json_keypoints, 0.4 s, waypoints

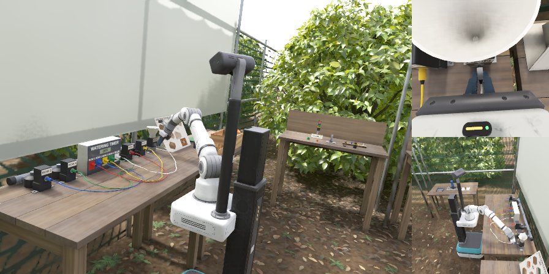R 705 -463 69, 49 3 -87, 7 -100 0, 13. Base. Camera -535 1355 620, 42 -88 -21, -89 -45 11
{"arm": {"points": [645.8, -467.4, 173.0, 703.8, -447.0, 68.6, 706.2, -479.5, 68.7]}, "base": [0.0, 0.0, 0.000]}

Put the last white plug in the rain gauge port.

{"arm": {"points": [660.5, -467.3, 173.5, 719.6, -453.9, 69.4, 721.0, -474.1, 69.6]}, "base": [0.2, 0.0, 0.000]}
